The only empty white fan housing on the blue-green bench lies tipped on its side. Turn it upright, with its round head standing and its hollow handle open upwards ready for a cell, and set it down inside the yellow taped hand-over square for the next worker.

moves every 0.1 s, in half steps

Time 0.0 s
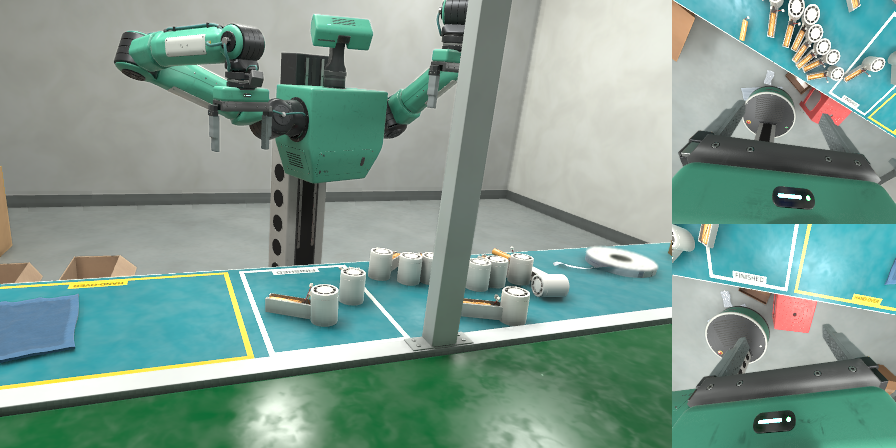C518 R450545514500600501421501439110e377499572 L569516552500600500421500439110e603476638

R499498503 L502498504500500500460
L510510502497502499460
L526530499494508496460
R502498504 L546556495490512493460
L564572492488514492471
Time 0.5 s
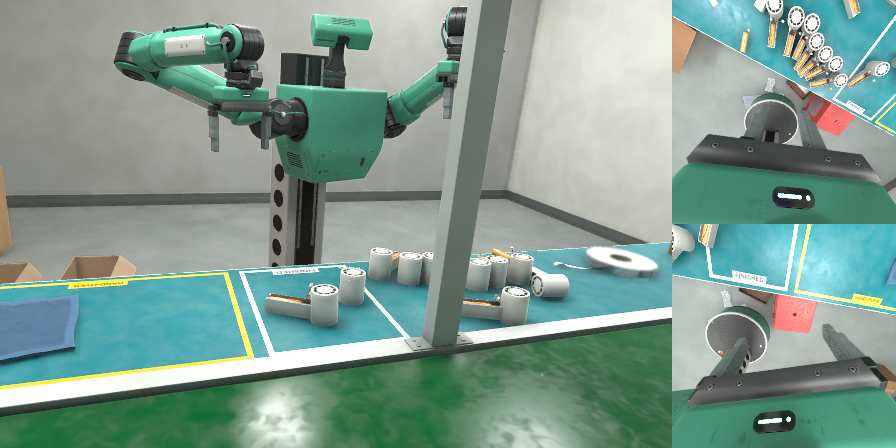C518 R450545514500600501421501439110e377499572 L575524551503600496418500443037e608478639

L569582489488514492500
L572584490487516490500e546536515
L569586489485516491500e545536517
L569582489486516493500e547542517
L570584491486516493500e547546517
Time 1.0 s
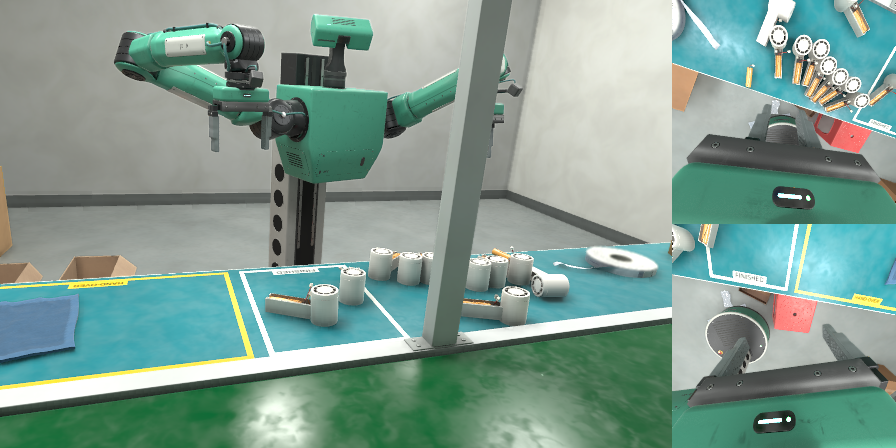C518 R450545514500600501421501439110e377499572 L594547547509598483410500456037e621488644

L570584491486516493500e545546517
L569584489484514494500e542550516
L569582489484514494500e540552517
L569584489484516494500e538554516
L569582489485516496500
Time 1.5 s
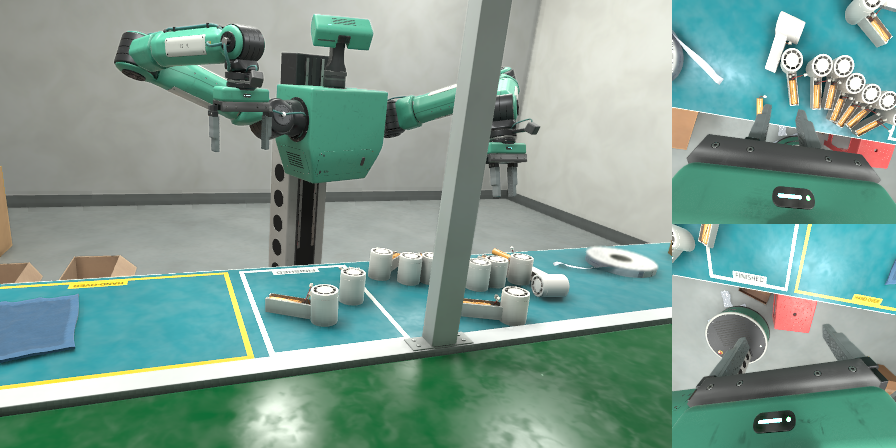C518 R450545514500600501421501439110e377499572 L612569543510594469405500469037e632501649

L567584488485516496500
L566586486485516496500
L556584482483516496500
L544578476483514496500
L528566475485512496500
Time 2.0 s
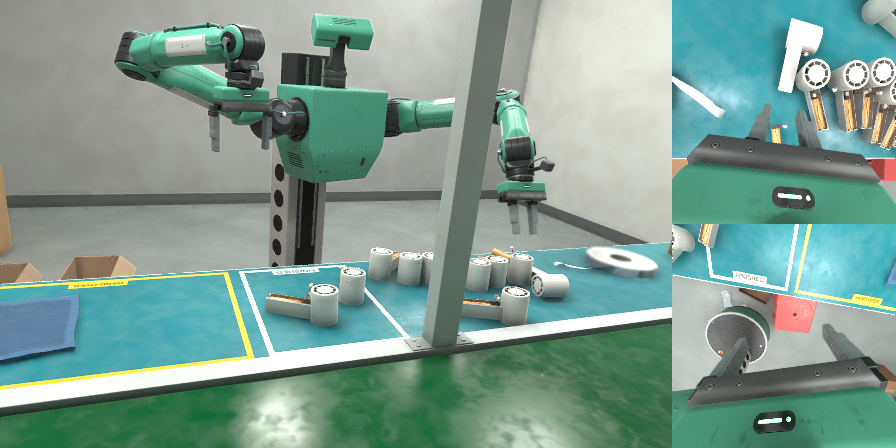C518 R450545514500600501421501439110e377499572 L626591538508589455402500482037e639517652

L513550475488512497500e500538485
L501530482
L499512494496504500500
hold
L502496504
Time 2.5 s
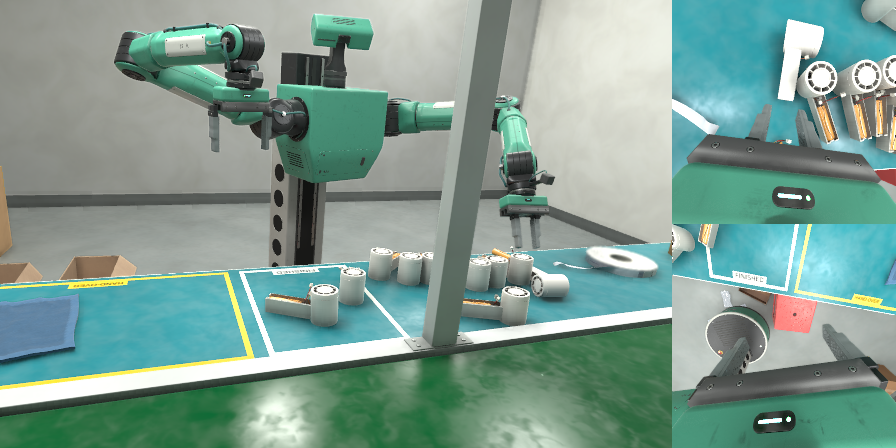C518 R450545514500600501421501439110e377499572 L627597535506586450401500487037e639522651

hold
L499506494503498501500
L499520483504500500500
L501540471507500501500
L503556466507500501500
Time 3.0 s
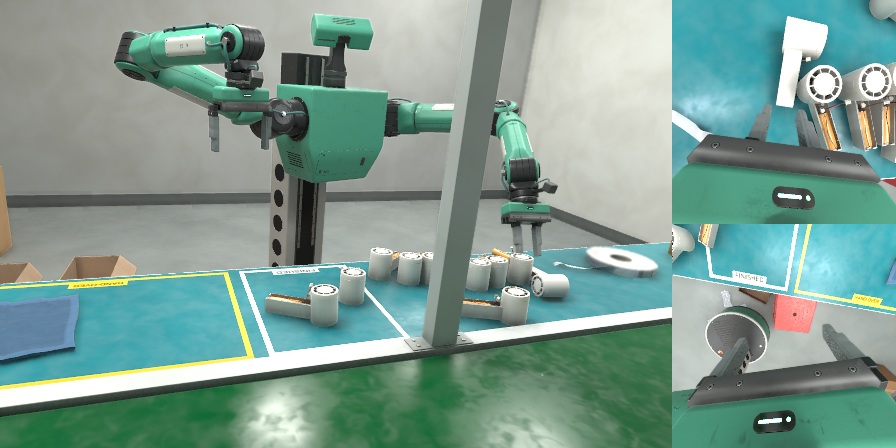C518 R450545514500600501421501439110e377499572 L627602530506588454401500487037e637526646

L504556470504500500500
L504542479
R500496504 L503526488
L501516493
L498510496
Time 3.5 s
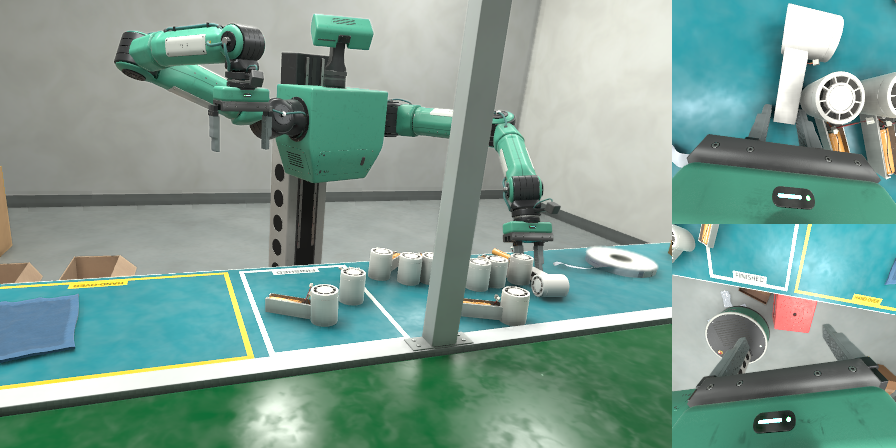C518 R450545514500600501421501439110e377499572 L628612525506589455401500487037e633534639

hold
hold
L501500502500500500487
hold
hold
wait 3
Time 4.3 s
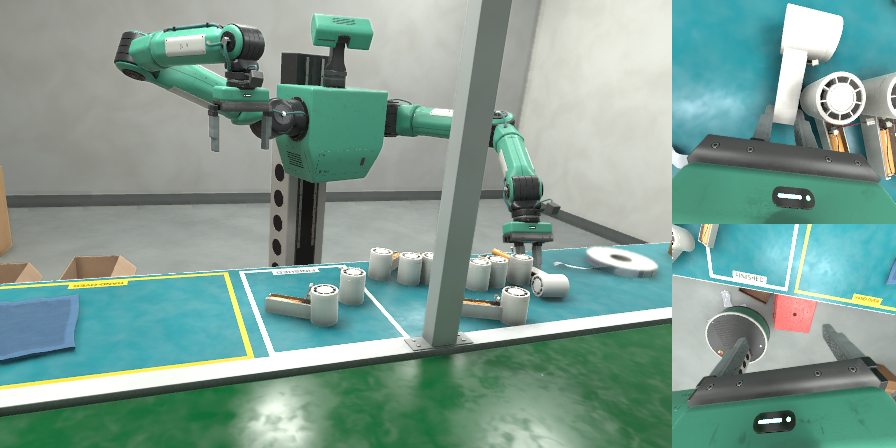C518 R450545514500600501421501439110e377499572 L628612525506589455401500487029e633534639

R511498500501502497496 L501478502
R520500496502506495500 L501454502
R530502489506510493496 L502426499
R535502485505510491500 L499410503
R541502484505510491496 L492396501499500507500e500450511
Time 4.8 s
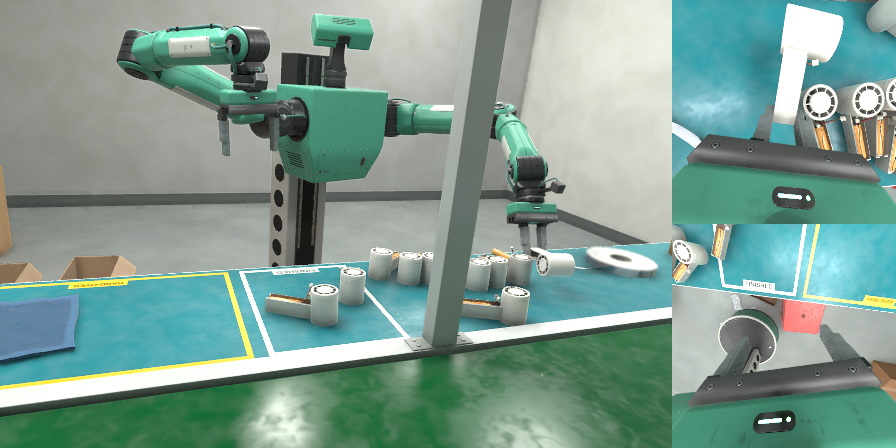C518 R457546511506600505417507444098e380498568 L628596525506589455401500487029e633527640

R539502485505510491500 L477396502498500516500
R541502484507510490496 L454402499498500521500
R541502484506512489500 L429420498500502524500
R541502484504512489496 L404442496499502527500
R538500483504510489500 L391466495499502527500
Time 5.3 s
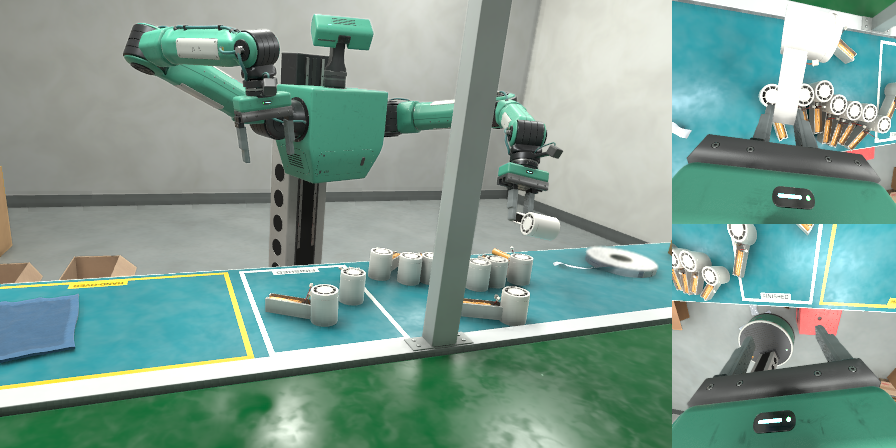C518 R467547506514599509413517453090e387495562 L611576524487588455403480488029e633519641

R538500483504510489496 L387484495498502525500
R541502484504510489500 L383492497499502527500
R541502484504510489496 L385496496499502527500e485516476
R541500484502512490500 L385496496497502528500e482512475
R540502482502512490500 L385496496498502525500e482520473
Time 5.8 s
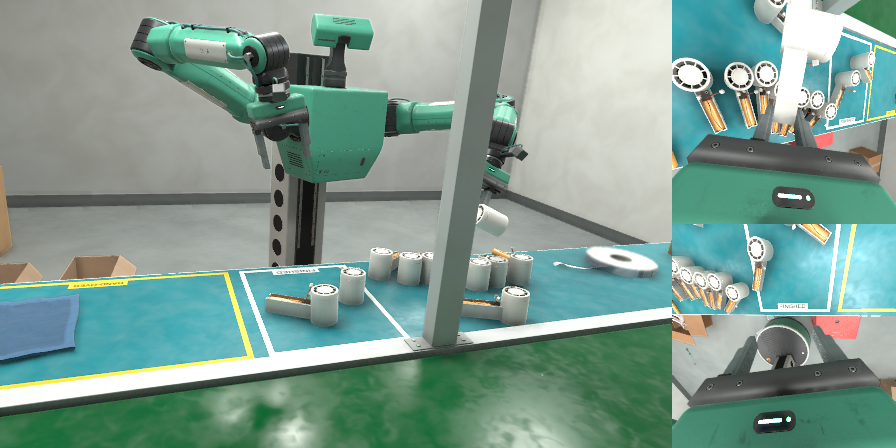C518 R478548501524597510411526463082e393492557 L581575522467582454410458489029e629521637

R540502482504510489500 L385494496498502525500e479522472
R541500484504510489500 L385492496499502527500
R541502484503510488500 L387494495499500527500
R541502484501512488497 L385492496499502527500
R538504483502512490500 L385494496497502528500
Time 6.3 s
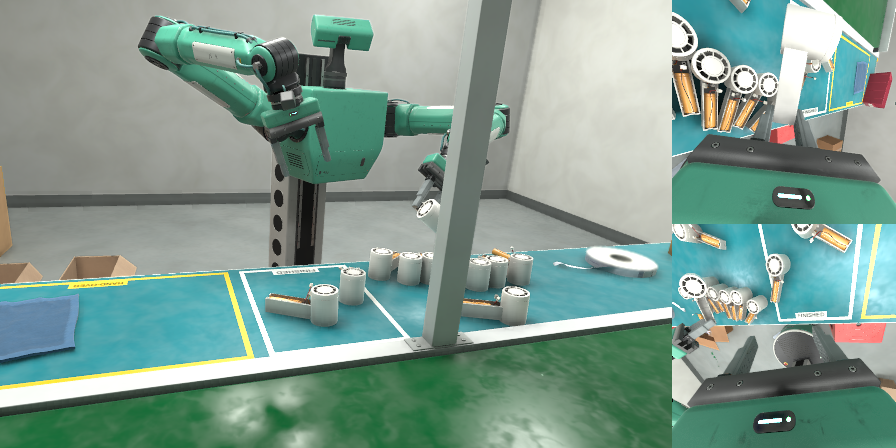C518 R488549496534593511411536473079e400491553 L551574520448572454422438491029e624527629

R541504484502510490500 L387494495497502528500
R541506484501510488500 L387492497498500525500e466528467
R540508487501512488500 L387492497498500525500e460524463
R538510488501512488500 L387492497498502525500e458534464
R534516492501510488500 L396492498499502527500e459540466
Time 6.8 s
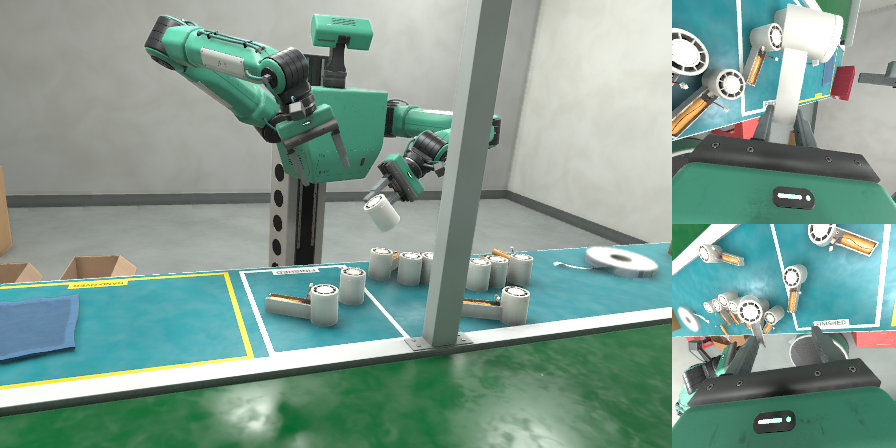C518 R499552491544590509412544482079e405491549 L521573519433558454438422492029e614534620

R528520499501510488500 L407492497499502527500
R519518503500508491500 L423492499497500523500
R512512503501506493500 L444494501496500517500
R506506504500504496500 L470494502498500510500
R504500505
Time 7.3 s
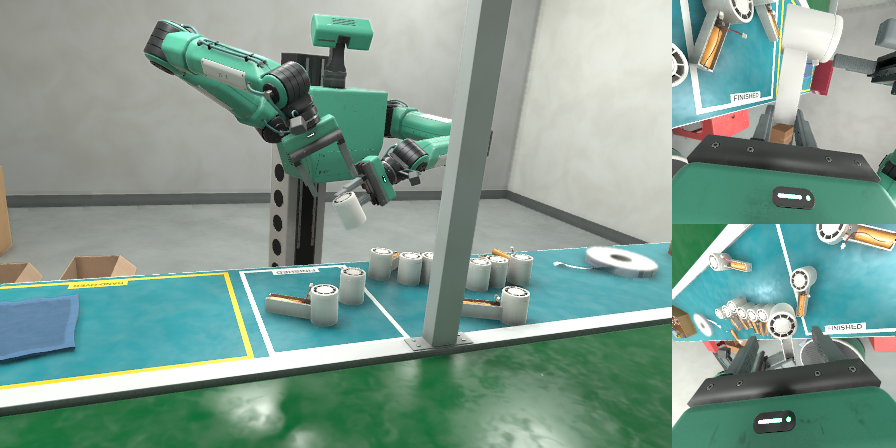C518 R502556491550587507414550488079e405493547 L506572518424547454451413493029e607542615

L501496502
hold
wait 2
R499496503 L500496504
R498494505
hold
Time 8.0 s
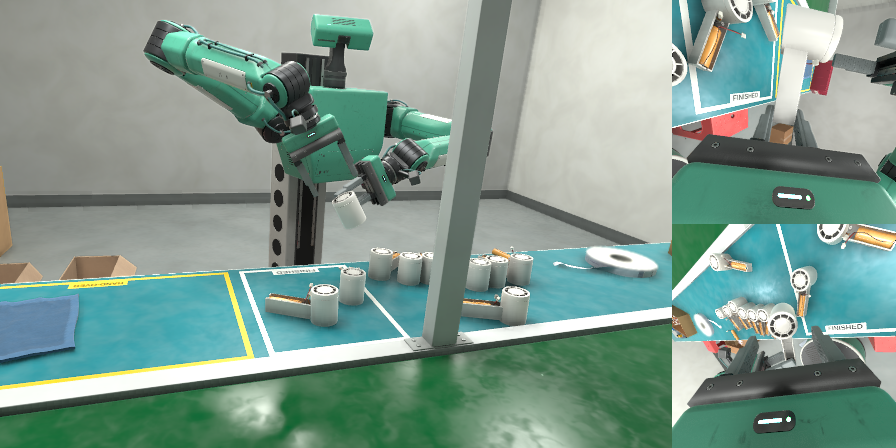C518 R502556491550587507414550488079e405493547 L506572518424547454451413493029e607542615

hold
hold
R517524504
R531548506
R540564506
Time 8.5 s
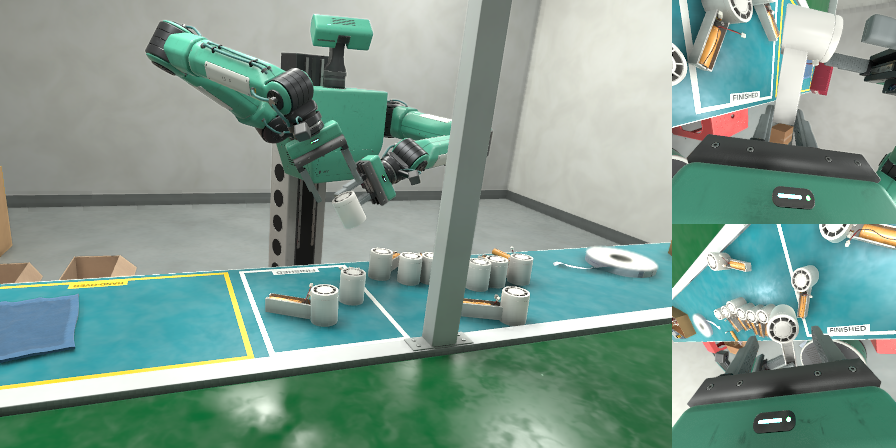C518 R505561491549587507414550487079e407494546 L506572518424547454451413493029e607542616

R539562505500502500500
R533550505 L500496504
R522532506
R511514504
hold
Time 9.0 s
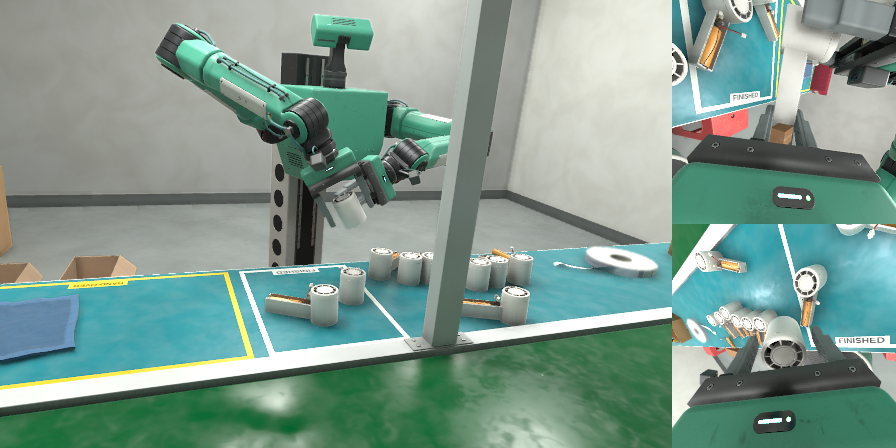C518 R512572492549587507414550488079e414495541 L506571518424547454451413493029e608542616

hold
hold
R499496503500500500468
hold
hold
R500498504 L499498503500500500506
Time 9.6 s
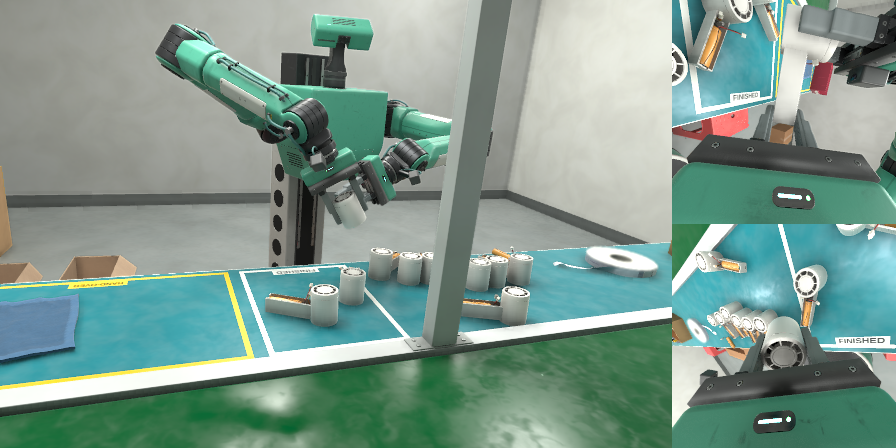C518 R512572492549587507414550488050e414495541 L506572518424547454451413493029e608542616

hold
R502498504500500500496
hold
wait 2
L499498503500500500537
hold
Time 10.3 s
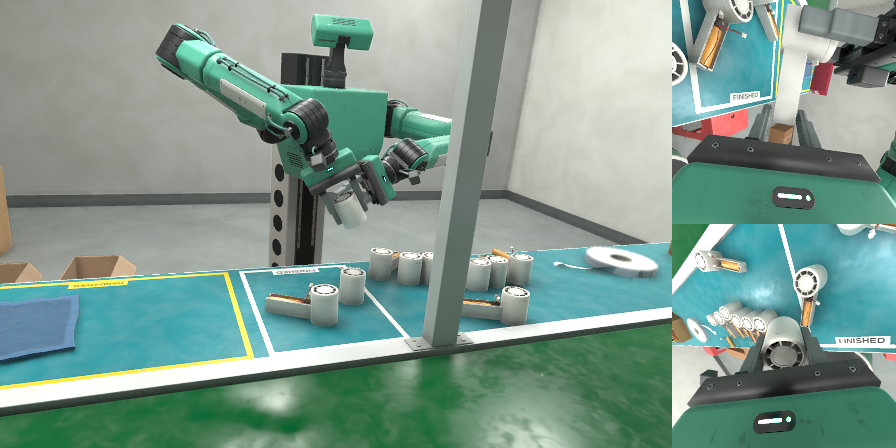C518 R512572492550587507414550488050e414495541 L506572518424547454451413493048e608541616

hold
hold
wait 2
R491496500e504498498 L508494508
R478496490 L517486514
R459498481501504502500 L534476522
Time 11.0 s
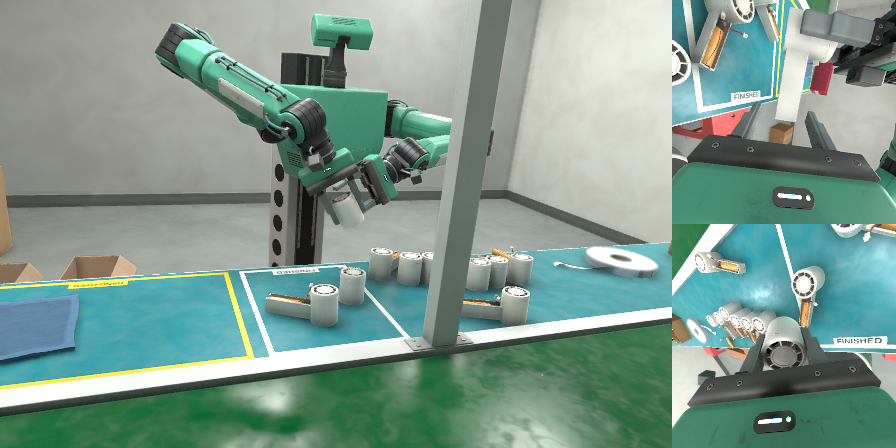C518 R510572491550587507414550488050e413495542 L508571519424547454451413493066e609541616

R438502473502512505500 L547468532
R416504469502518510500 L549468533
R401506469503524512500 L535474526
R393510471504526514500 L520484515
R389514472506528515500e466504522
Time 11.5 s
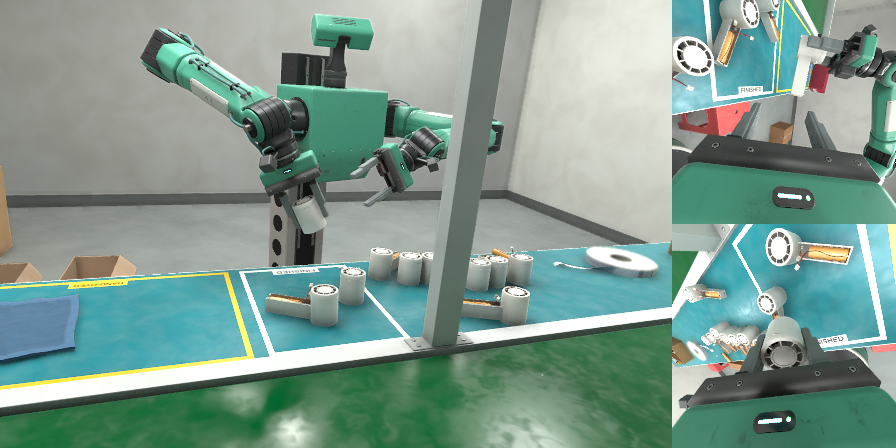C518 R489574483543590502410543504050e402498546 L517564525424547454451413493066e618538623

R389514472506528515500e470502522 L502498504
R389512472505528515500
R390512474505528515500
R388512475505528515500
R388512475506528515500e484502514
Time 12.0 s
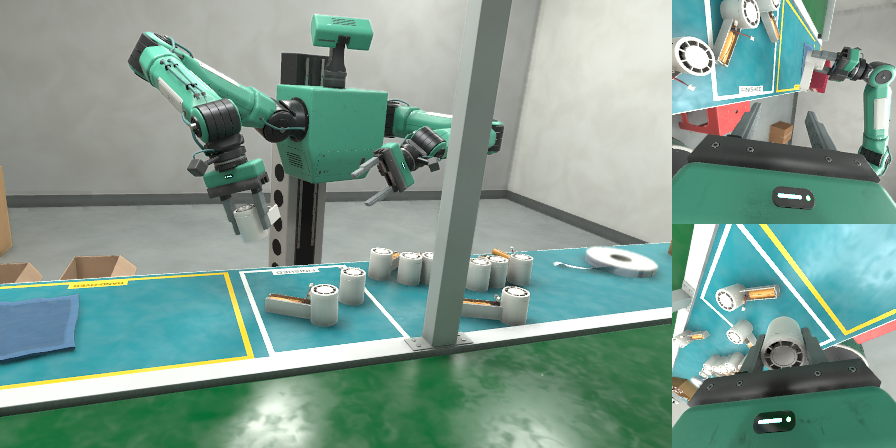C518 R460579475532595498410531529050e393500552 L518564525424547454451413493066e618538623

R388512475505526515500e491498508
R388512475505528515500e492500508
R387512476505528515500e495504502
R387512476506528515500e499504498
R388512475506526513500e504504494
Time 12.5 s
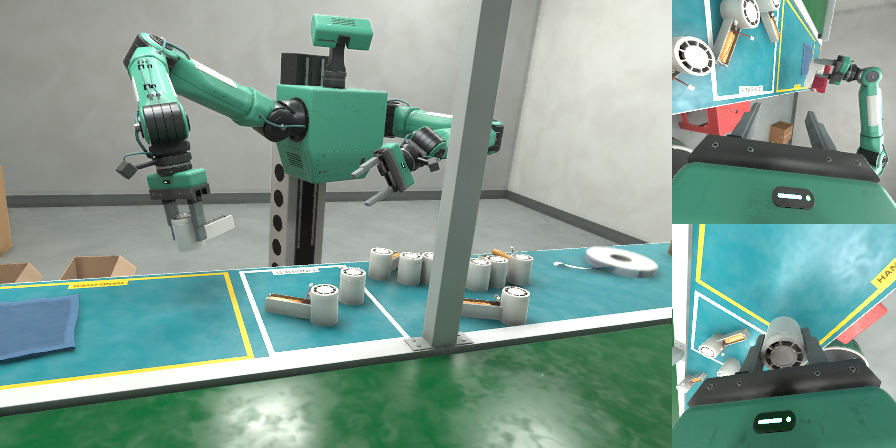C518 R431583468519598497416518552050e390501555 L518564525424547454451413493066e618538623

R391516476504526514500
R391520476505528515500
R401536478505528515500
R418560482505528515500
R442580488504524514500e523536464
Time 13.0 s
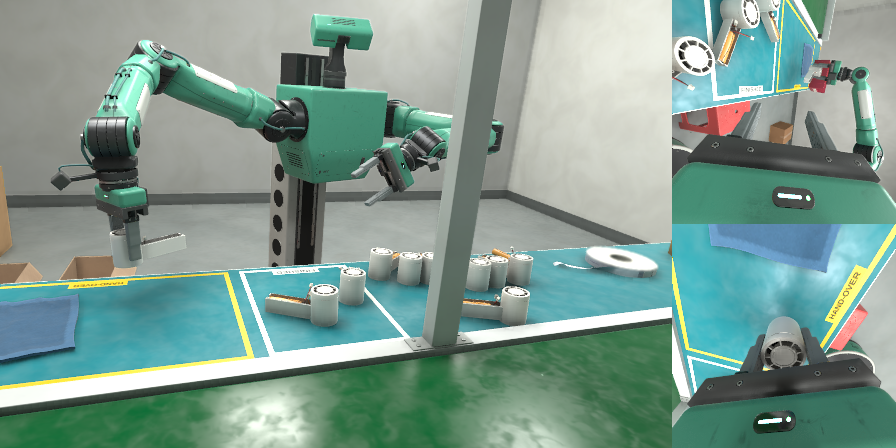C518 R405592462506600498430505571050e391506551 L518564525424547454451413493066e618538623

R471584498505520511500
R492574501501514508500
R499558503
R502538504
R500522504499500498500
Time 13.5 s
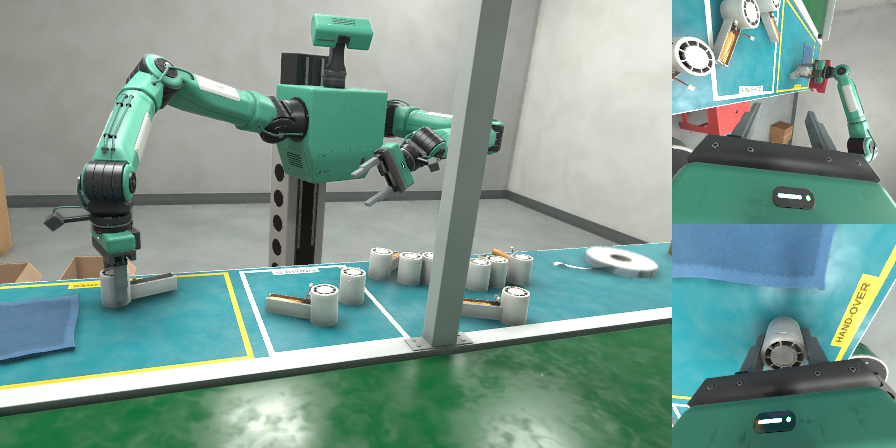C518 R400610461500600500438500579050e395513546 L518565525424547454451413493066e618538623

R502510504
hold
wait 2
R500510504
hold
hold
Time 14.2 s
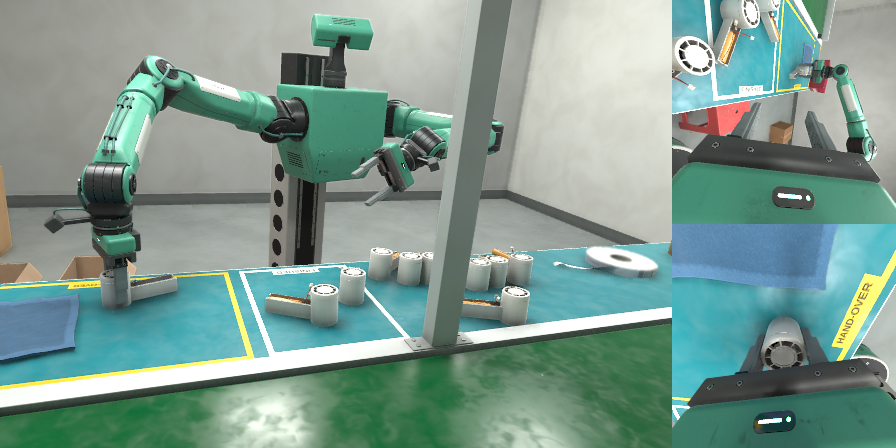C518 R400610461500600500438500579050e395514545 L518564525424547454451413493066e618538623

L500498500
hold
hold
hold
R502506504499500498540
R502498504499500498540
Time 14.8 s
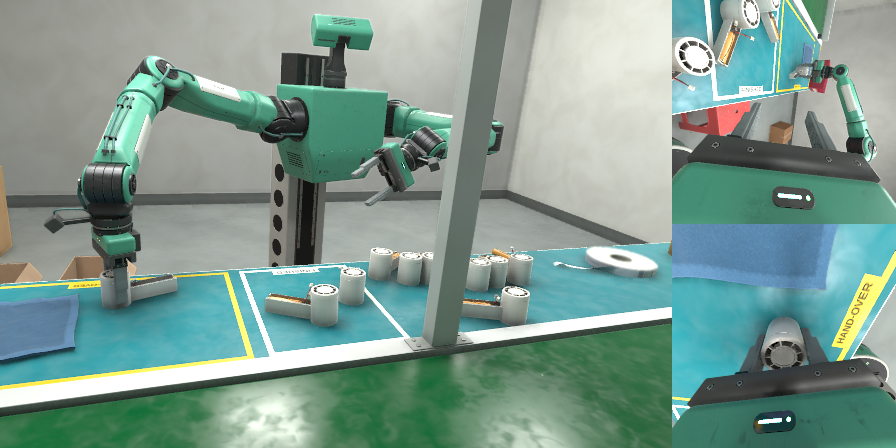C518 R400610461500600500438500579056e395514545 L518564525424547454451413493066e618538623

R500480504499500498540
R501450506500500500532e501478506
R501424506e502466510 L502496505
R502406504e502460514
R500400504e501458517
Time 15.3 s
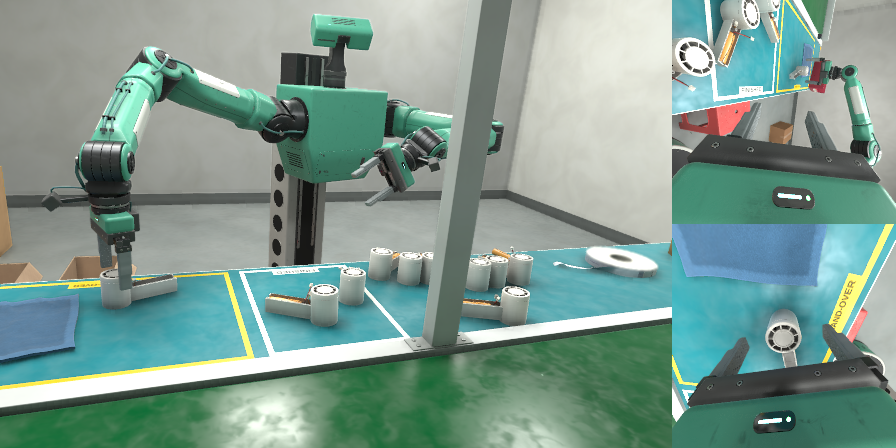C518 R400598461500600500438500579110e394507548 L518564525424547454451413493066e618538623

R498402505e506460513
R500420504
R500444504
R499470503
hold
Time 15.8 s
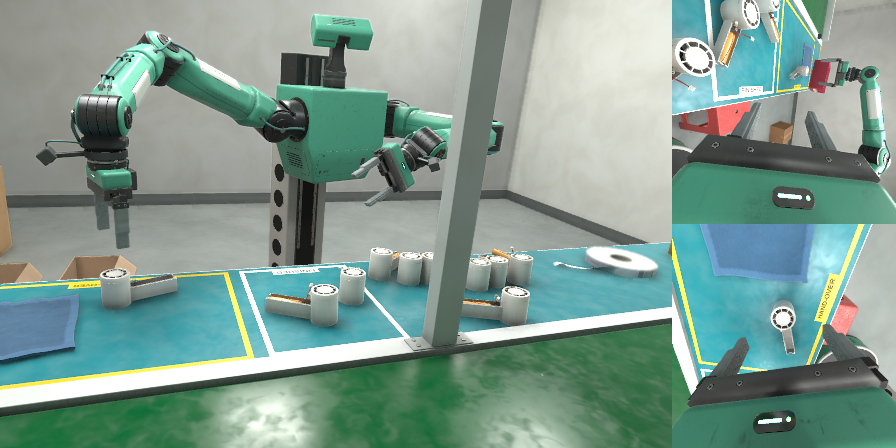C518 R400580461500600500438500579110e394500552 L518564525424547454451413493066e618539623

hold
hold
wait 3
R502496505
hold
hold
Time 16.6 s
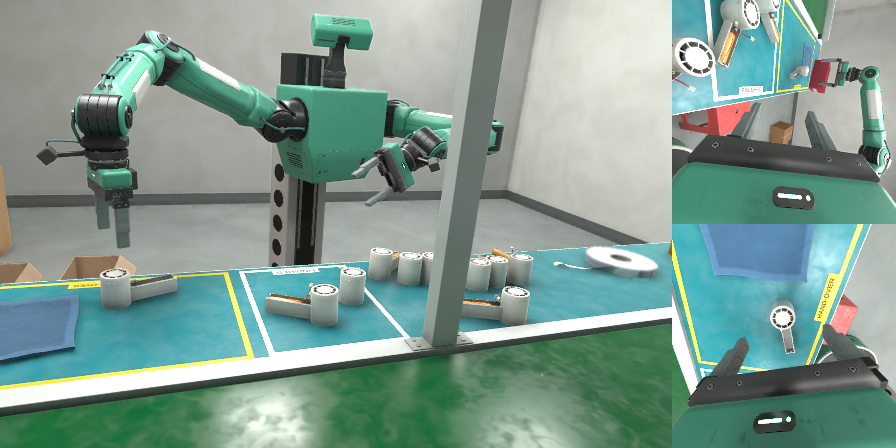C518 R401580462500600500438500578110e394499552 L518565525424547454451413493066e618538623

hold
hold
hold
hold
hold
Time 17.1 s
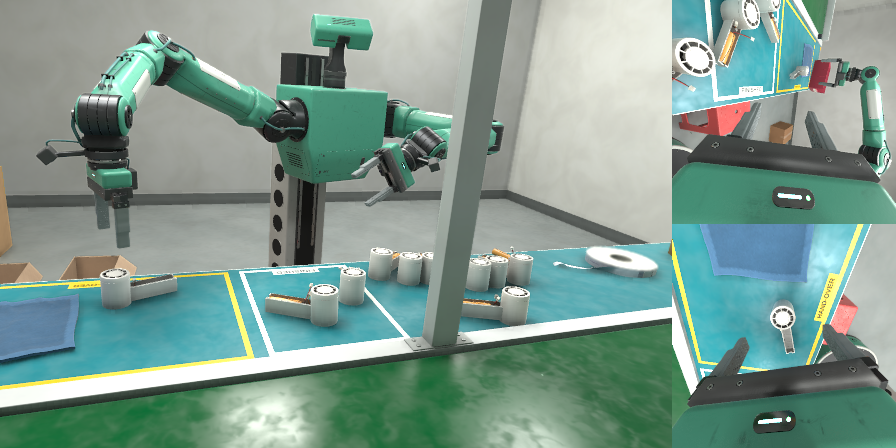C518 R401580461500600500438500579110e394499552 L518565525424547454451413493066e618538623

hold
hold
hold
hold
hold
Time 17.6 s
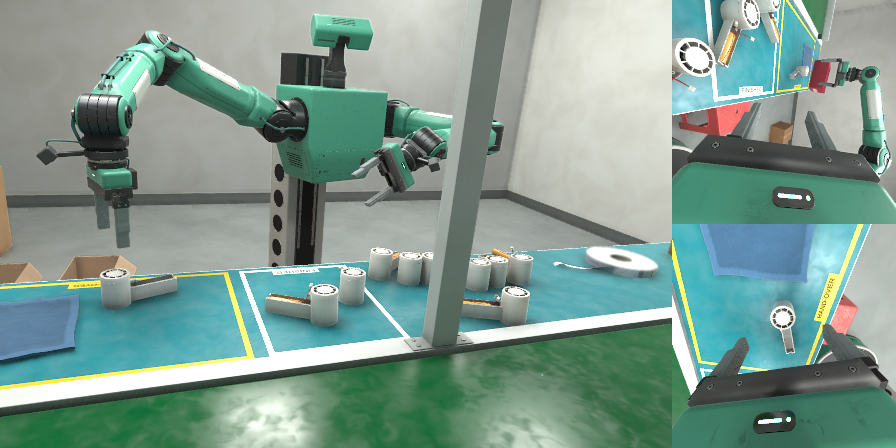C518 R401580461500600500438500579110e394499552 L518565525424547454451413493066e618538623

done
